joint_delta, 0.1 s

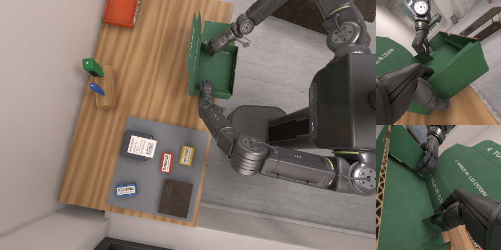R joints 37 80 -79 107 108 4 -54, 459 -318 857, 39 6 -92, 69 64 33, 0, tips 7 27 104, 15 35 102, 5 39 50, -9 37 47, -18 35 43. L joints 92 -5 -141 72 15 19 78, 464 -126 847, -1 -11 -99, 5 99 -11, 47, tips 12 -11 105, 18 -70 105, 3 -72 105, -10 -71 102, -23 -68 92. Torso joints 770. Base. Camera 564 171 1865, -1 -13 -99, -100 -6 2

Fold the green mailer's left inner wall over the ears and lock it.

R471479528482473485529500t511539477i507473477m500499503r500499500l500500500 L511466470480483506548491t500496500i500508500m500505500r500500500l500504500 T499 B500500500
